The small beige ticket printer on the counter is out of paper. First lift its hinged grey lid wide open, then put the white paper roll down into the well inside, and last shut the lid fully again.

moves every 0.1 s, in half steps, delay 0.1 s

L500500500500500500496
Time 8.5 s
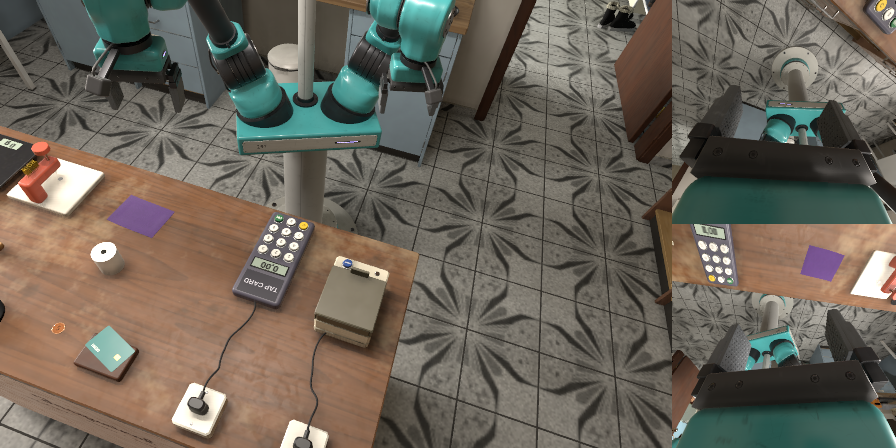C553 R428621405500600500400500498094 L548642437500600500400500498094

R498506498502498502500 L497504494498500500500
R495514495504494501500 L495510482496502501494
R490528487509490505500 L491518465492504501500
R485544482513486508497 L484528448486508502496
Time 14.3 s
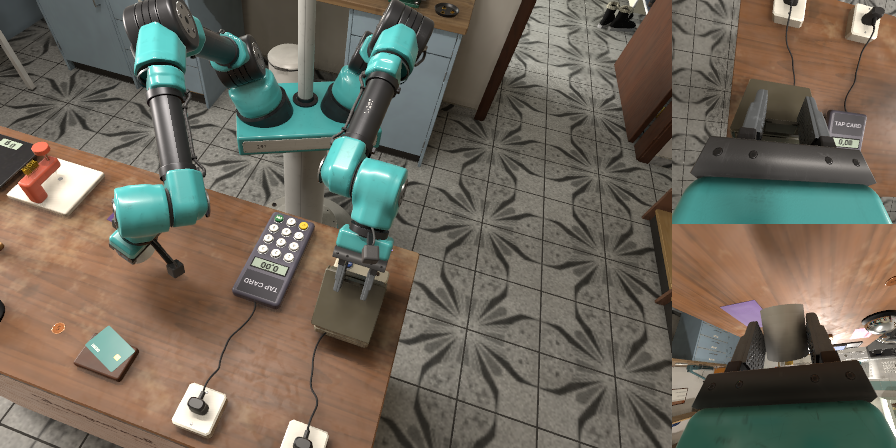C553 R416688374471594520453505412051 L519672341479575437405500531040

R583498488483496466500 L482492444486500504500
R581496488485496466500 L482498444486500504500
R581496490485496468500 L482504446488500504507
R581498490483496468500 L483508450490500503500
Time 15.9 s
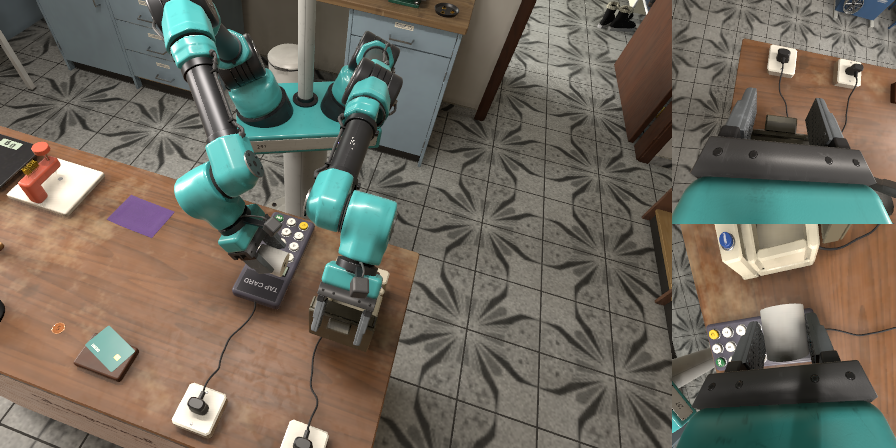C553 R484684367560578481469500405051 L513668323476564427405500531062

R508500499 L504474514
L503486508
L503494504
hold
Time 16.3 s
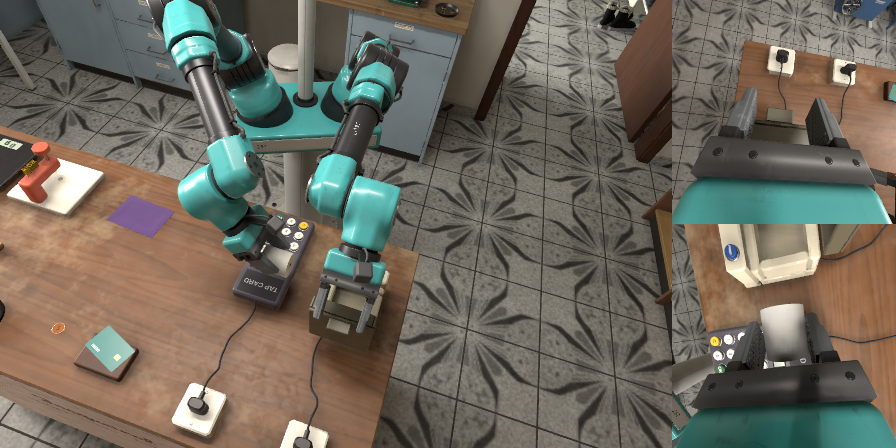C553 R485684367561577480469500405051 L514665325476564427405500531062

hold
hold
R512500496 L516500500500500500503
R527502490 L538500499500500500505
R546504481 L564500499
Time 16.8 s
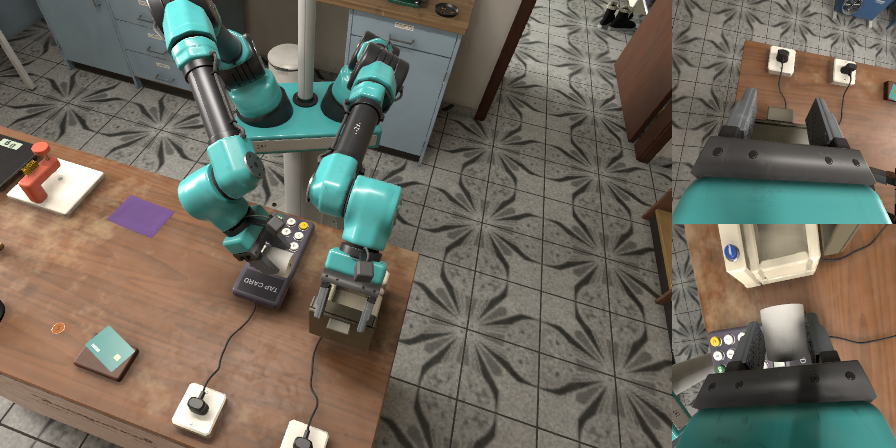C553 R487684366561577480469500405051 L516664325476564427405500531067

R561504473 L581502498500500500503
R570506470 L595502498
R572506469 L593500499
R576506467 L595500498
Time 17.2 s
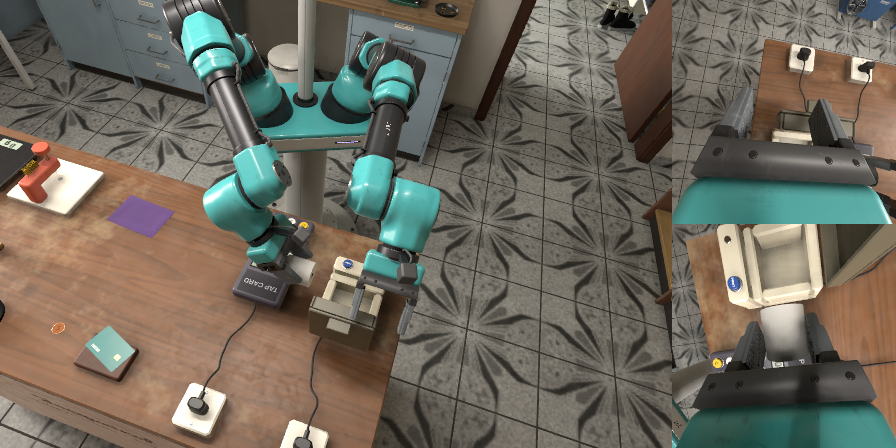C553 R500685361561577480469500405051 L534665325476564427405500531070

R574506469 L587500498
R570506470500500498500 L568500498
R567504472 L546502499500500500503
R551504478 L522500501
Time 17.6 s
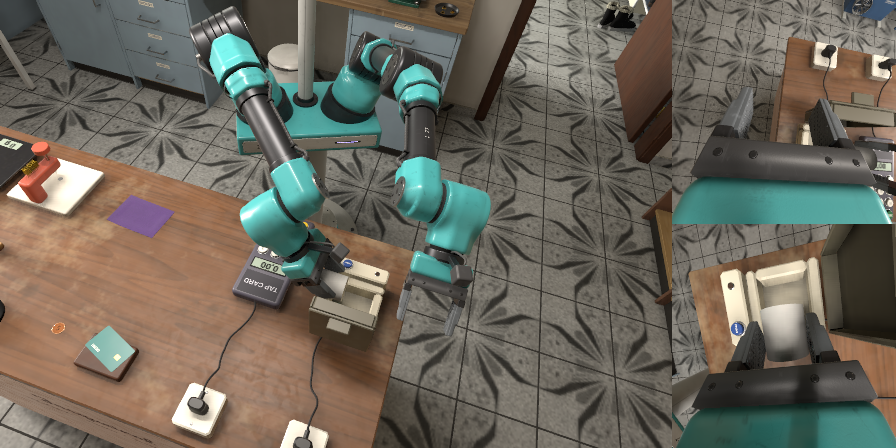C553 R516686354561577481469501405051 L551665325476564427405500531071

R533502487 L506498499
R513500492
hold
hold
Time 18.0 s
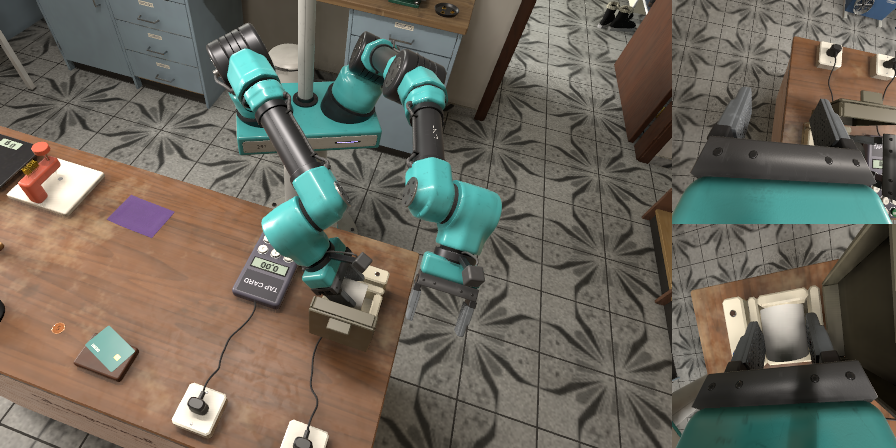C553 R523687352561577480469500405051 L553665325476564427405500531073

hold
hold
R502510502
R502522502
R502538502
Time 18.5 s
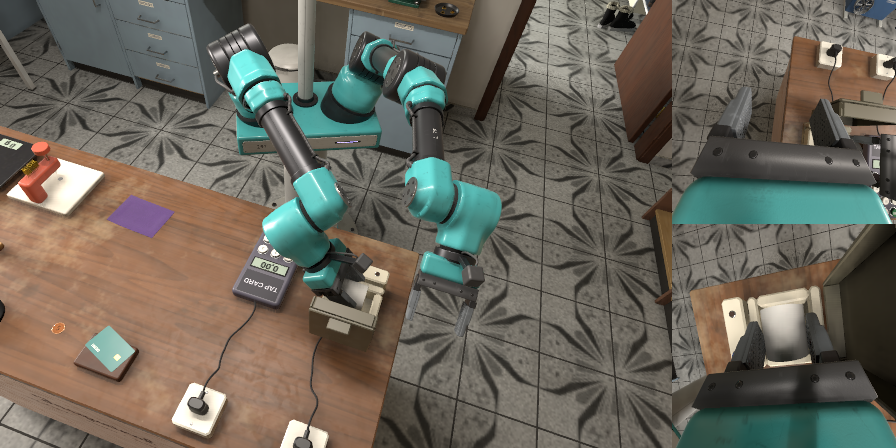C553 R523689352561577480469500405051 L553665325476564427405500531073

R500548502
R500548500
R500542500
R500528502
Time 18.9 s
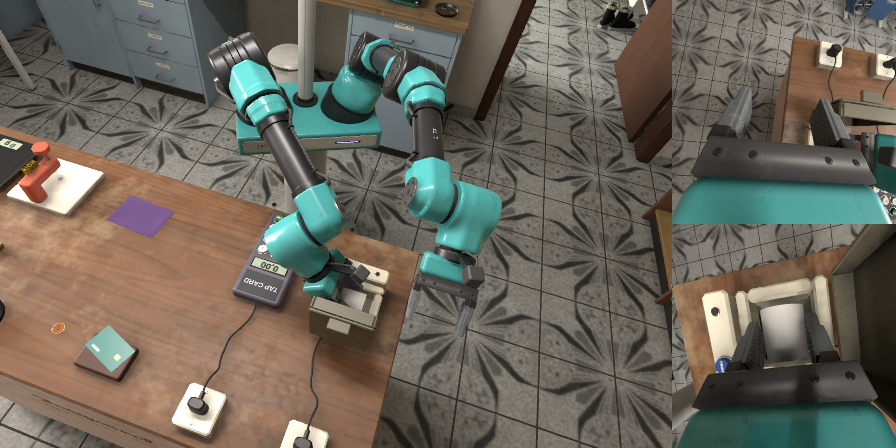C553 R523699352561577480469500405051 L553665325476564427405500531073

R500516500
hold
R500502500500500500510
R500500500500500500504
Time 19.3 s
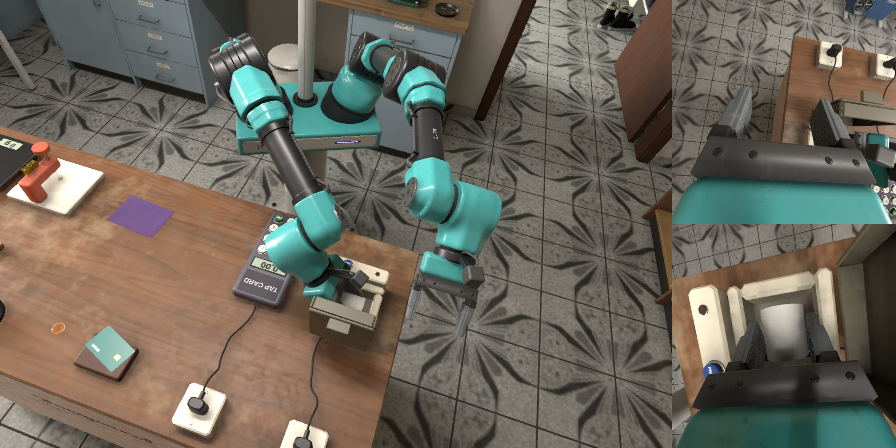C553 R523701352561577480469500405051 L553665325476564427405500531073

R500500500
hold
R500498500
R498492500
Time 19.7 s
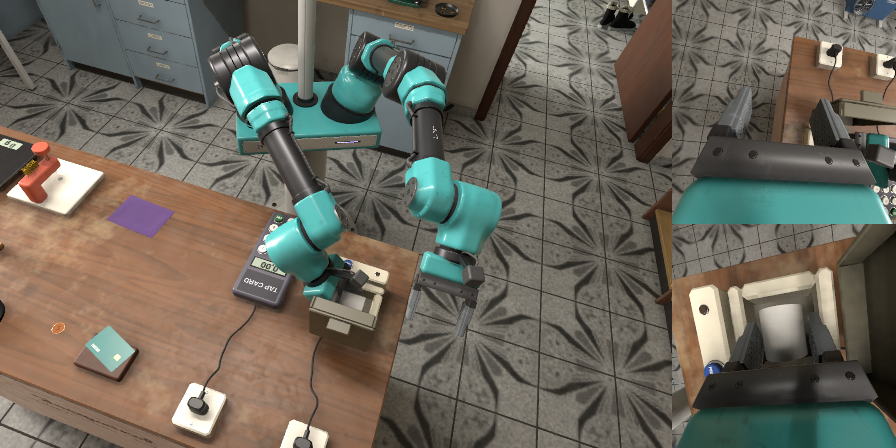C553 R523701352561577480469501405055 L553665325476564427405500531073

R494484503
R489466506
R479448509
R462440520
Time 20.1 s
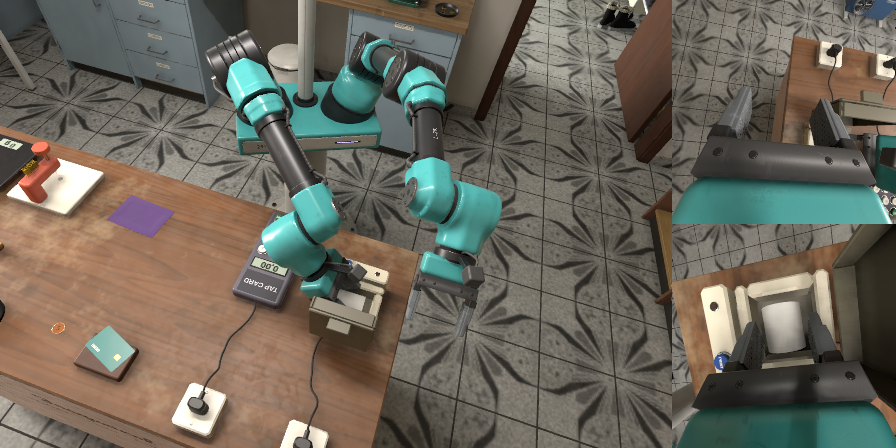C553 R521694353561576480469500405055 L553665325476564427405500531073

R448440530 L498500500
R435444540 L484500500
R426452549500500500515 L464502501
R421458554 L436500501
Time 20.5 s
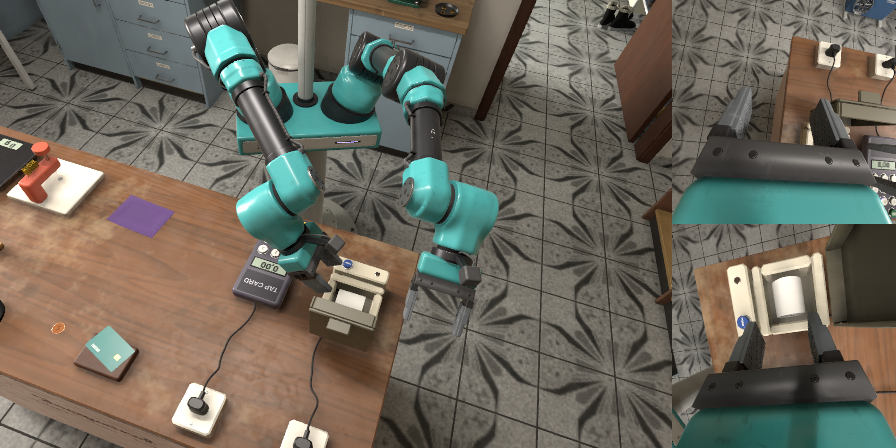C553 R507682362561576480469500405060 L549665325476564427405500531073

R419464554500500502534 L417500500
R423468554 L409502499
R425470553 L405504502502500500500
R443478541 L405502502
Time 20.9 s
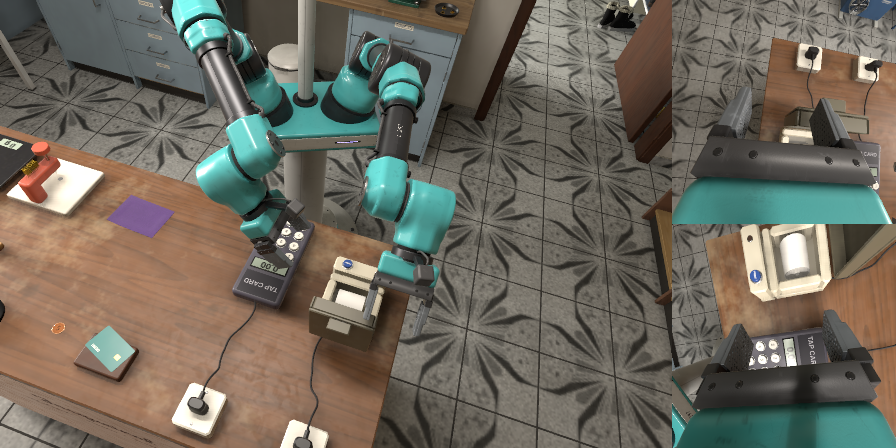C553 R489675373561577479469499405094 L530665325476564427405500531073

R462484528 L411502501
R482492513 L433500500
L454502501
R502502500 L478502501
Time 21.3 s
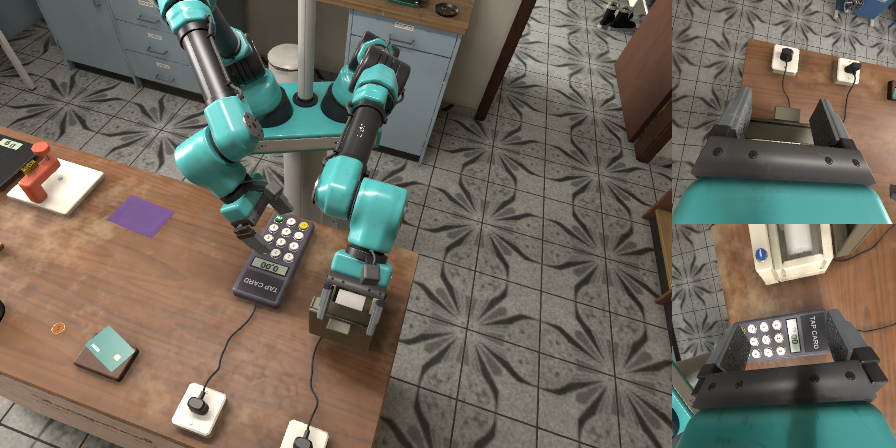C553 R484673377561577480469500405094 L515666324477565427405500531073

hold
hold
hold
hold
L499508494
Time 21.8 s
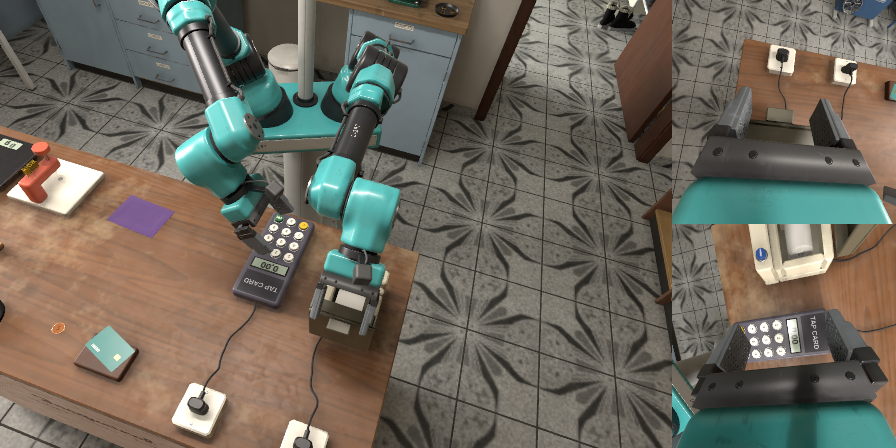C553 R484673377561577480469500405094 L513666325476564427405500531073

L497518492
L500526498502500500500
L503524510504500499500
L511516531508500497500
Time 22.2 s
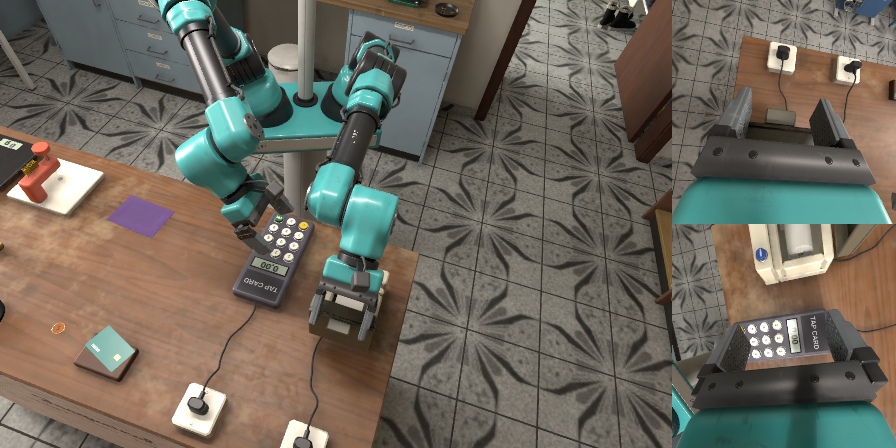C553 R484673377561577480469500405094 L514670324476565428405500531073

L518510552510500497500
L521518564514500496500
L521526564515500494500
L521530562513500494500
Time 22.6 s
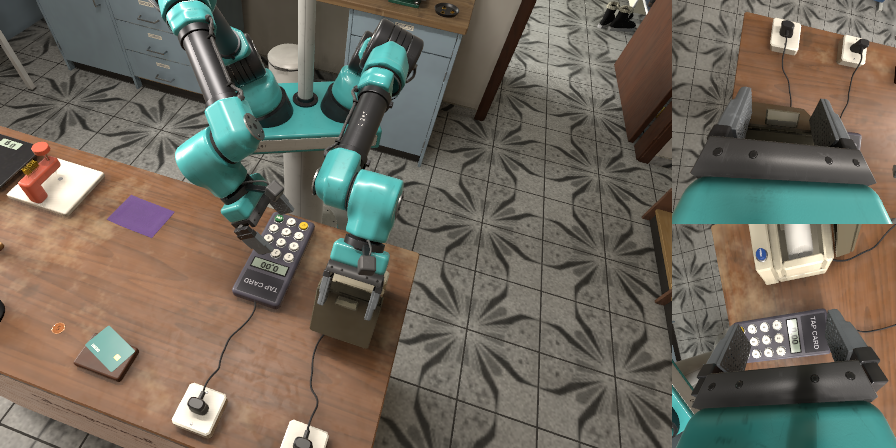C553 R484673377561577480469500405094 L518671337479572433405500531073

L521538560514500496500
L518540556512500496500
L517546550510500497500
L516550542510500497500
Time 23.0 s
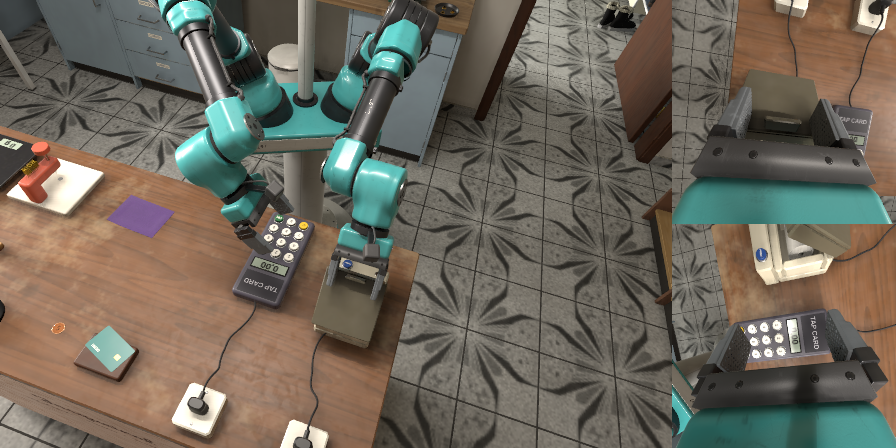C553 R484673377561577480469500405094 L521680349481578440405500531073

L513544536508500497500
L510542527506500497500
L507536519506500499500
L504532514506500499500
